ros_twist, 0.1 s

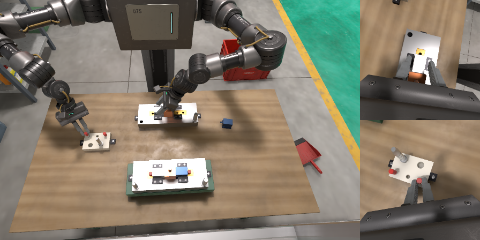R 522 -321 59, 43 24 -87, 49 -87 0, 12. L 436 4 89, -1 -54 -84, -100 1 0, 41. Camera 926 38 836, -49 7 -87, 7 100 3

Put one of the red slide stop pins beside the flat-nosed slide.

right_twist: {linear: {x: -0.017, y: 0.044, z: 0.102}, angular: {x: -0.06, y: -0.02, z: 0.18}}
right_gripper: {position: 0.000}
left_twist: {linear: {x: 0.028, y: 0.171, z: 0.127}, angular: {x: 0.11, y: -0.05, z: -0.09}}
left_gripper: {position: 0.054}
